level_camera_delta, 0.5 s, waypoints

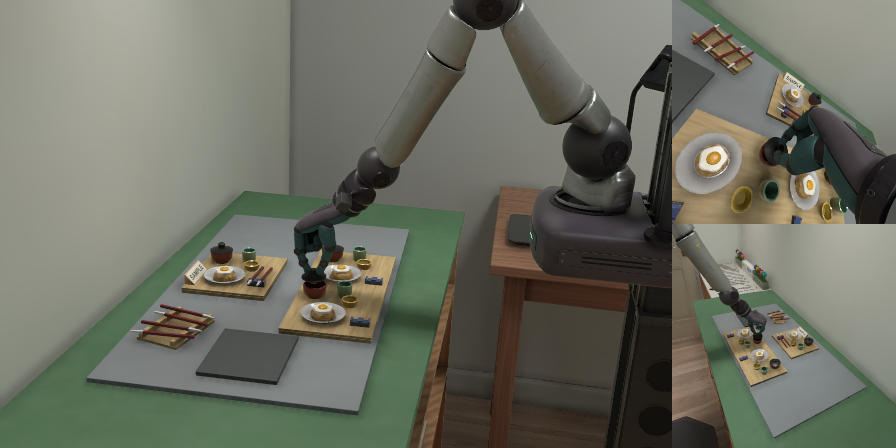R -25 609 1437, 0 100 0, -94 0 35, 2, tips 15 35 124, 16 60 125, 6 45 63, -10 43 56, -22 41 51. Base. Camera 689, 1 34 94, 100 -3 0

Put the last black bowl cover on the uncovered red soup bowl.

R502513499500500500498t501508497i501492498m500500500r500500500l501500501
